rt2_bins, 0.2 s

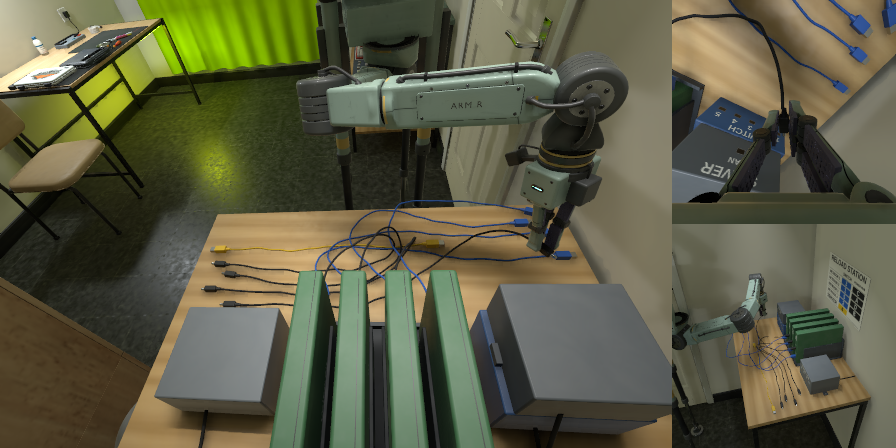R 730 171 141, 15 7 -99, -41 91 0, 12. Camera 1054 -142 592, -67 -5 -74, 5 99 -11

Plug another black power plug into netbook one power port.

0 125 85 128 129 128 94 255
